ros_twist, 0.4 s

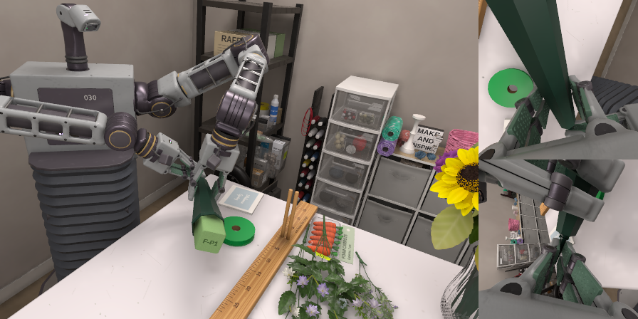R 413 332 125, -4 81 -58, -4 -59 -81, 8. L 509 334 124, -6 -28 -96, -13 -95 28, 46. Camera 1191 196 581, -85 28 -46, 27 96 9

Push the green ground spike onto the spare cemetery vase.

right_twist: {linear: {x: -0.002, y: 0.001, z: 0.000}, angular: {x: 0.00, y: 0.00, z: -0.01}}
right_gripper: {position: 0.045}
left_twist: {linear: {x: 0.000, y: 0.000, z: 0.000}, angular: {x: 0.00, y: 0.00, z: 0.00}}
left_gripper: {position: 0.036}
